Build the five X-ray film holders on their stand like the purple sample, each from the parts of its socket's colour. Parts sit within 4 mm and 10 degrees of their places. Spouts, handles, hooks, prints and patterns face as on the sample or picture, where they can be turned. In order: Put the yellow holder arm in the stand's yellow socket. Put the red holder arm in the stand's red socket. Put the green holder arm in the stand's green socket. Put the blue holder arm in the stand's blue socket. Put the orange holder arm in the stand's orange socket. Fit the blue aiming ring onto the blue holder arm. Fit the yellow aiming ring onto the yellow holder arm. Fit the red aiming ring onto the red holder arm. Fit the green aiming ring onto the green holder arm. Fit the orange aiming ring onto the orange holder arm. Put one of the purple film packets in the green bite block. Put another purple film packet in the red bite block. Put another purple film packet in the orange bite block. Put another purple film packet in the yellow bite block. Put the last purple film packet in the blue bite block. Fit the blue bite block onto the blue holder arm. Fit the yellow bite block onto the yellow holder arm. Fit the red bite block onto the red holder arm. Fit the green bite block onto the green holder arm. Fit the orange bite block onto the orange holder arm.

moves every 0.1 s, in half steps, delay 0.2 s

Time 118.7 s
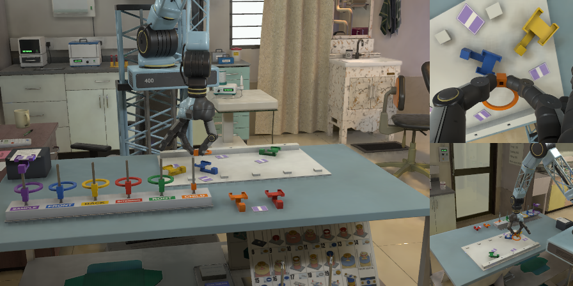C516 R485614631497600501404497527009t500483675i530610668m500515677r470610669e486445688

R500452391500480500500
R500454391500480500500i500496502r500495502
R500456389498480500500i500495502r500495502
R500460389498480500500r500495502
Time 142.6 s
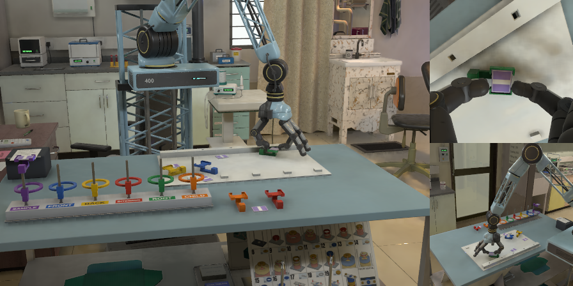C516 R553626668500600500592500460034t500469657i530615664m500527660r470614665e501456687

R427474430500464498500i500505496r500505496
R418478421500460498500
R418482419500458498500
R420486419500458500500
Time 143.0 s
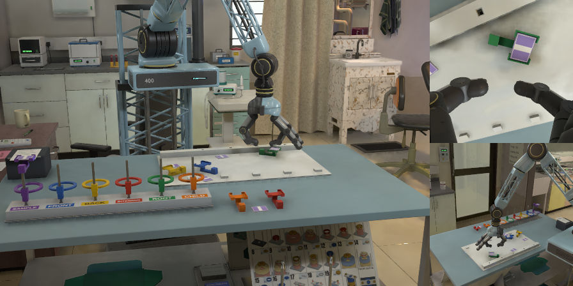C516 R538620654501600500599499484036t500469657i530624657m500529660r470624657e483452679

R418490417500458500500
R415494414500458498500
R411496414500456498500
R409500412498454498500e394528460
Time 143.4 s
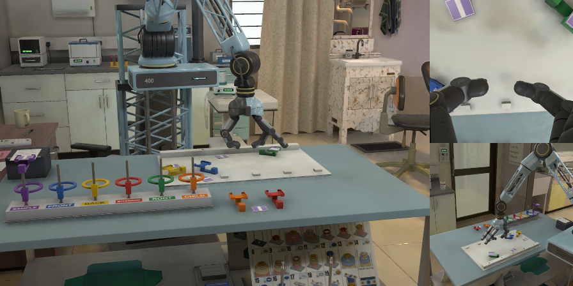C516 R524618639501600500599499511036t500469657i530624657m500529660r470625657e468453672

R409502410498454498500e395534463
R413508414500456500500e403540465
R416514419500458500500
R434522437500466500500
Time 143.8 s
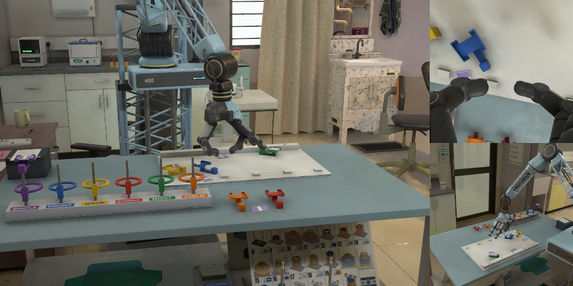C516 R505618621503600501590497543036t500469657i530624657m500529660r470625657e445459664

R456528457498478500500
R480522478498490500500
hold
hold
